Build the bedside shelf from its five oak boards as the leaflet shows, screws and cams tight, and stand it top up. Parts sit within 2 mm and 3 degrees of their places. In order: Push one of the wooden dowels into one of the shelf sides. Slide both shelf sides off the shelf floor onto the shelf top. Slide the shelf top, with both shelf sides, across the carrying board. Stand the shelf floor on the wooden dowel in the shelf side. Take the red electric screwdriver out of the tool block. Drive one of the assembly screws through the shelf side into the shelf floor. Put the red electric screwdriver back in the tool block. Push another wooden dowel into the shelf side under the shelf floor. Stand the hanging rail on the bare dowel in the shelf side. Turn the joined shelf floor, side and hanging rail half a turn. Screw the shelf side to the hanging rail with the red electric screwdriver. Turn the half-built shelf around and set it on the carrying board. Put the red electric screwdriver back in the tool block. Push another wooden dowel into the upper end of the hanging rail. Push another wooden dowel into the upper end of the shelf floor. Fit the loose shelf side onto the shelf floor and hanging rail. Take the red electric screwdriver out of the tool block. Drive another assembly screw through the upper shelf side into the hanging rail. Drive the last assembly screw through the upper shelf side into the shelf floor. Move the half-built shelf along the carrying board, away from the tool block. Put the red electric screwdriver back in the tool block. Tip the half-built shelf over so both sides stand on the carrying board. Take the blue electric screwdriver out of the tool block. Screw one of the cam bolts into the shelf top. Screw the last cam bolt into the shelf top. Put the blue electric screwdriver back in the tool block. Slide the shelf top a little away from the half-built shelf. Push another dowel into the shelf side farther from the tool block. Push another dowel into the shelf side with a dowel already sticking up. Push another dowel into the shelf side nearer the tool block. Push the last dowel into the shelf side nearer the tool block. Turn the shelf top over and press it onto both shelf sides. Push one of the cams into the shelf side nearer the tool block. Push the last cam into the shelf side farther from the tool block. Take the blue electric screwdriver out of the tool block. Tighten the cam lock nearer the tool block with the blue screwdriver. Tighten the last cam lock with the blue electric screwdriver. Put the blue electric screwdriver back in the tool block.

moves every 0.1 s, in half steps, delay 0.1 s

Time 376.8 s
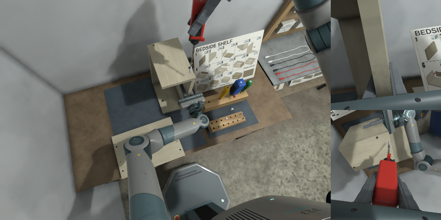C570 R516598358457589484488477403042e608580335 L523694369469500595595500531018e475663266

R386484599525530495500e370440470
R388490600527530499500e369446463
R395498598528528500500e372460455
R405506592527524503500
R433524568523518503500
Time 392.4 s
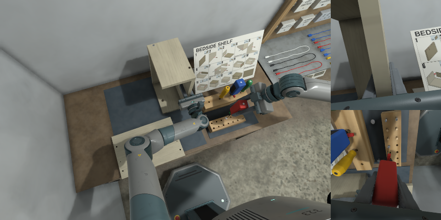C570 R585691319454589498505500400042e696625294 L523694369469499595595500531018e475663266

hold
hold
hold
R499498498
R499492498
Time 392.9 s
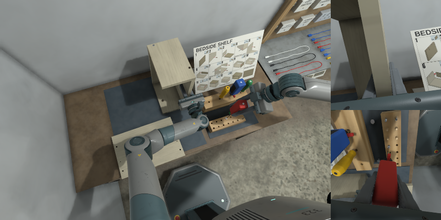C570 R585691319455589497505500400042e695625295 L523694369469498595595500531018e475663266

R499484498
R498476497
R498468497
R498464497
R498458497
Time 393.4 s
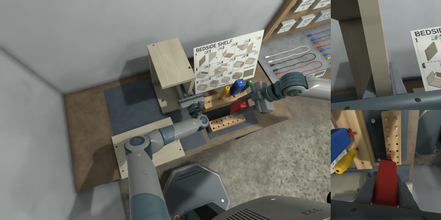C570 R585689320455589498505500400042e696624295 L523694369469499595595500531018e475664266

R500456496
R501456497
R499450498
R498448497
R498460497
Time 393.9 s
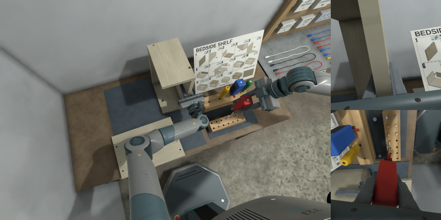C570 R585679320455589498505500400042e696620296 L523694369469498595595500531018e475663266

hold
hold
R500496496
hold
R498492497
R496476500
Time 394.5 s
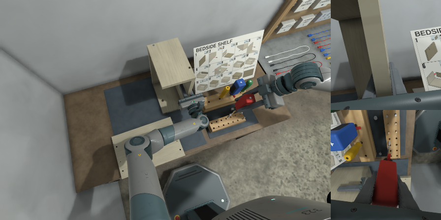C570 R585675319455589498505500400042e696619297 L523694369469498595595500531018e475663266

R490454506
R472428520501498502500
R453410535501496502500
R437398547500494504500
R427390550498496505500
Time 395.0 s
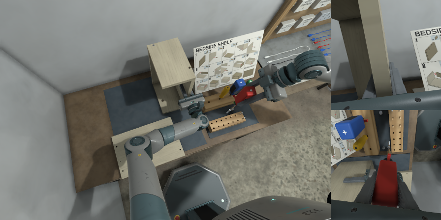C570 R578661325454589497507500400042e689617305 L523694369469498595595500531018e475663266

R422388549496498505500e418474578
R419386543496498505500
R417386540
R415386536500498500500
R416388538504498495500
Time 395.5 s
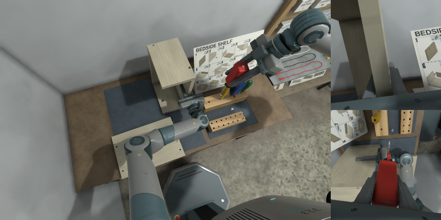C570 R562639335451587493509497400042e674612318 L523694369469498595595500531018e475664266

R417388540508496493500
R419390543513494490500
R418390546513496490500
R413394545512500493500
R409396542508504498500
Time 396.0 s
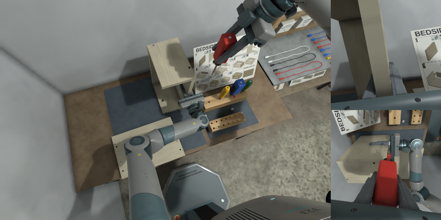C570 R542613346457590497512503401042e643594333 L523694369469498595595500531018e475664266

R404406538502510503500
R409420533497512506500
R429460524497512506500
R455500514498508505500
R481518506e494514501
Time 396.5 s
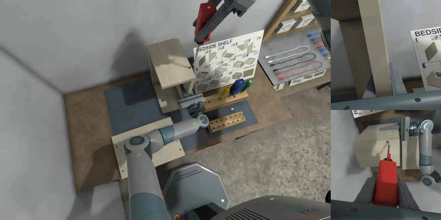C570 R524600353455589499505502400042e625584336 L523694369469498595595500531018e475664266

R496512500e504510500
hold
hold
hold
R497508504497500499500
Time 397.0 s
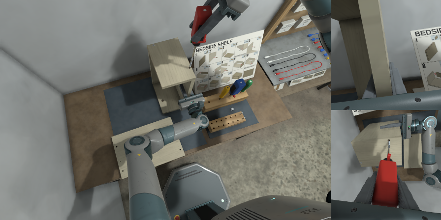C570 R524602353454589500505502400042e626585336 L523694369469498595595500531018e475663266

R498518508496500500500
R498526508
R499526503
R499526498
R500524496
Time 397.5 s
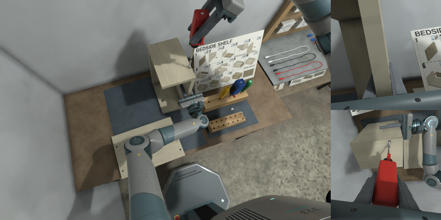C570 R523608355454589498505500400042e626589336 L523694369469499595595500531018e475663266

R500522496
R498520497
R498516497
R496518497
R496520497
